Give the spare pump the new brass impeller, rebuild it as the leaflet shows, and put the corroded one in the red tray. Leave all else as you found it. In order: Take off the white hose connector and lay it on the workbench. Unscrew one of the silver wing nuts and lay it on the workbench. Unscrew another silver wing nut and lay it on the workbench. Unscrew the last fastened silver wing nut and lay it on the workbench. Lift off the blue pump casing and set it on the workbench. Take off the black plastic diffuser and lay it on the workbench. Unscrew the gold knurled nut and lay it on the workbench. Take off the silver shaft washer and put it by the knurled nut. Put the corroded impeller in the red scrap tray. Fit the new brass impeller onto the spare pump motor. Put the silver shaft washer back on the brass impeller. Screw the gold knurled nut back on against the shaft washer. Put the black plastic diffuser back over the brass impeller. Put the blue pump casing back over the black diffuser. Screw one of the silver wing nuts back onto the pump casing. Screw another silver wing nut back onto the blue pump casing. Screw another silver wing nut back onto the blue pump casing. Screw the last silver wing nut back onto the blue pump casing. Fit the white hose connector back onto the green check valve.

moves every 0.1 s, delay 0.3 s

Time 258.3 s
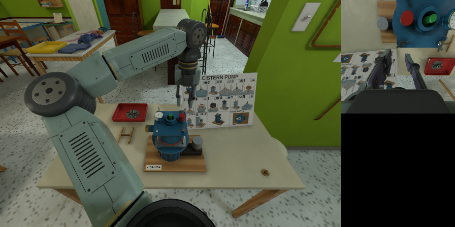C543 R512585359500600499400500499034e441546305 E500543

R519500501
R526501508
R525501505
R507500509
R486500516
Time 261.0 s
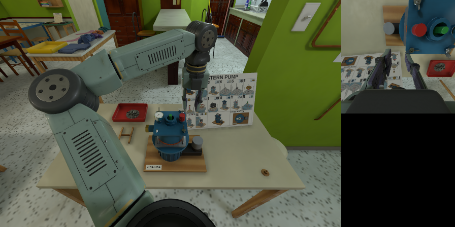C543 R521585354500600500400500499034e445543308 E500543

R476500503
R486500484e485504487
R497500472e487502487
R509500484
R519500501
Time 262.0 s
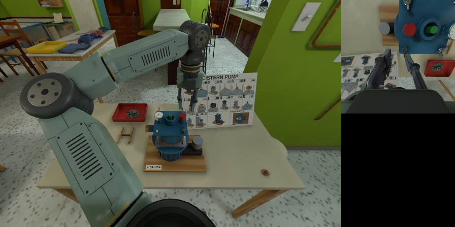C543 R519585354500600500400500499035e444544307 E500543

R475500503
R486500484
R497500472
R508500483
R518500502
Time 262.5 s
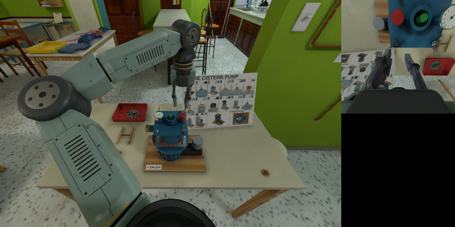C543 R510585356501600500400501499035e439546303 E500543

R526501508
R526501505
R507500508
R487500516
R474500514
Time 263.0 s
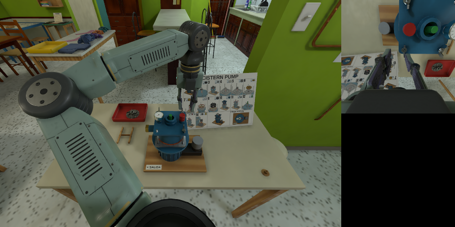C543 R518585354500600500400500499035e444543307 E500543

R476500502
R485500484
R496500471500498500495e486501485
R503500475500485501500e494494489
R507501487499474501488
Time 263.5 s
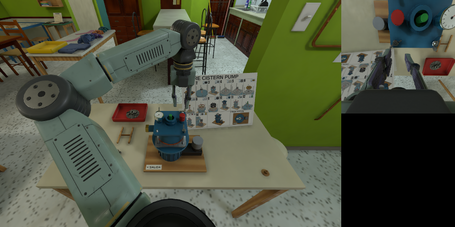C543 R510585356501600500400501499034e439545303 E500543

R507505497499479500500
R504510500499490500500
hold
R500502499500499500485
hold
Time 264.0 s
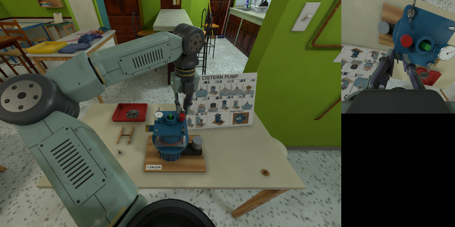C543 R512587350500600500404500470021e438542300 E500543

R500500500
hold
hold
hold
hold
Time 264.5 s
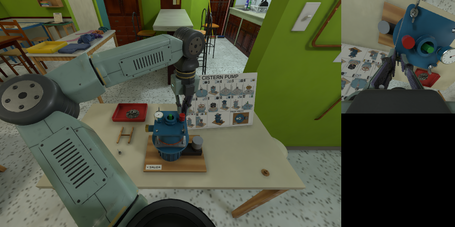C543 R512588350500600500405500470012e438542300 E500543

hold
R500500499500513500500
R500500499500526500500
R500500499500531500500
R500500499499529500500
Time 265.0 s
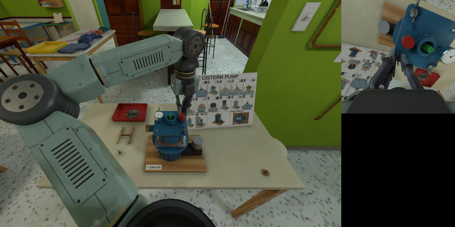C543 R512588350500600500403500476011e438543300 E500543

R500500499499518500500
hold
R500500499500502500500
hold
R500500499500501500514
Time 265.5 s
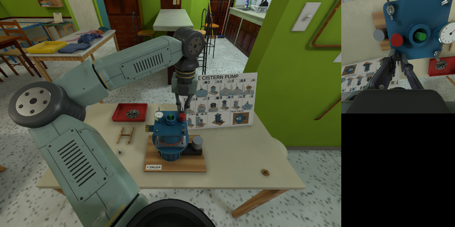C543 R512588350500600500401500514011e438547303 E500543

R500500499500501500512
hold
hold
hold
hold
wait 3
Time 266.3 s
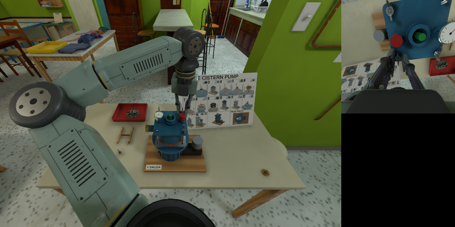C543 R512588350500600500401500515023e438548303 E500543

hold
R500490500
R499479500500501500500
R497470499500504500500
R491467498500508500500
R473475496500517500500
R453488493500527500500e476506474
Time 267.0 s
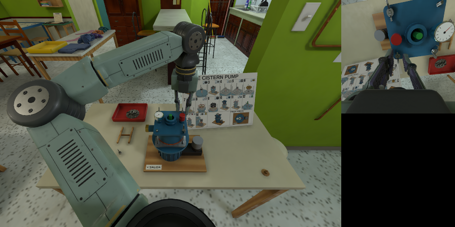C543 R512582350500600500401500516023e439544302 E500543

R442499490499532500500e470503460
R439504489500534500500e470501453
R439509489500535500500e473504453
R439514489500535501500e477506454
R440521490500535501500e481507455
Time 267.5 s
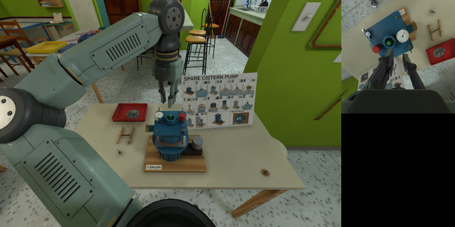C543 R491574346501600500417500556023e427545286 E500543

R446526491500534501500e485507458
R450533491500534501500e488508461
R453540491500535500500e488517467
R460546493500535500500e490519473
R467553494500535501500e491523478
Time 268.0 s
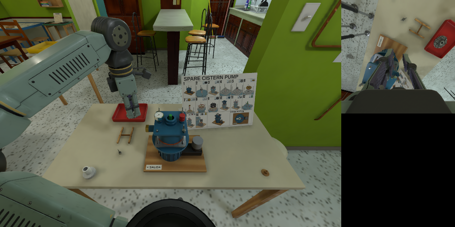C543 R459585340500600500467500595023e417550262 E500543

R475556496500535501500e491531485
R481557497500534500500
R487559498500534500500
R492557498501532501500
R497543499501524501500
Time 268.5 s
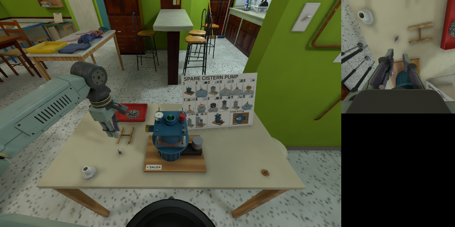C543 R441612337501600500531500595023e412565251 E500543

R499528500500516500500
R500514500500508500500
hold
R500500500
hold
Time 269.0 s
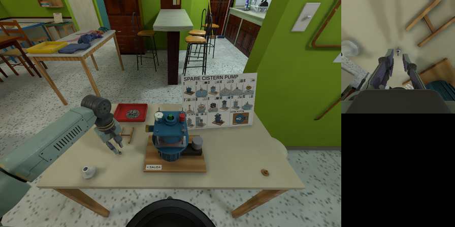C543 R438636336501600500570500572023e411578250 E500543

R500501500
R500507500500499500500
R500515500500497500500
R500518501
R500517500
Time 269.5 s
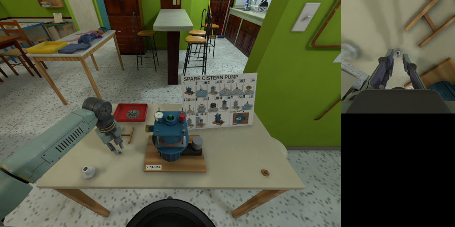C543 R438637336500600500570500572023e411578250 E500543

R500510500
hold
R500500500
R500500500500500500483
hold
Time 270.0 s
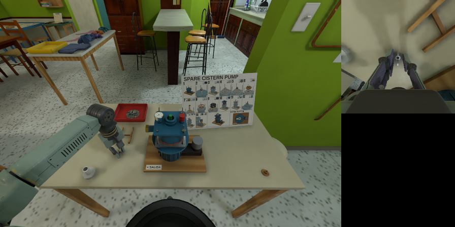C543 R438644336500600500568500573023e411581250 E500543

hold
hold
hold
hold
hold
hold
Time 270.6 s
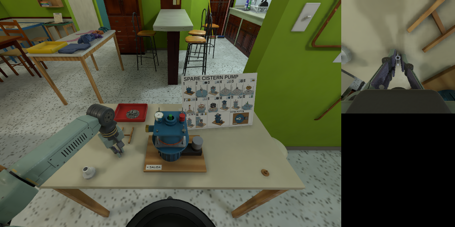C543 R438644336500600500568500573011e411581250 E500543

hold
hold
R500488500500501500500
R500474500500503500500
R502456499500506500500
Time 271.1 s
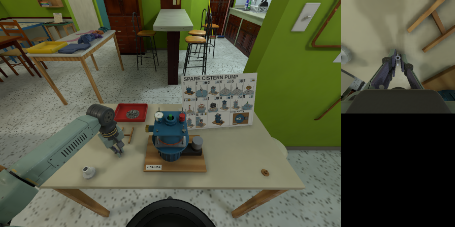C543 R438644336500600500568500573011e411581250 E500543

R505443499500508500500
R508436498500509500500
R512434498499510500500
R518435496499510500500e509455505
R525438495499510500500e511454505
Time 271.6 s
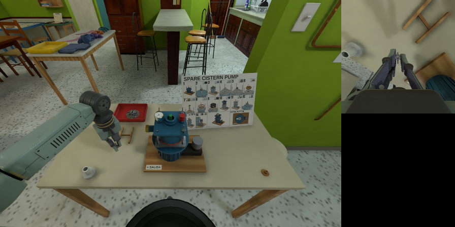C543 R439623336500600501575500567011e412569250 E500543

R534442493500511500500e511464508
R542448492500511499500e511471512
R550457490499510499500e512473515
R556466488499510499500e513475519
R561477487499510500500e510485526
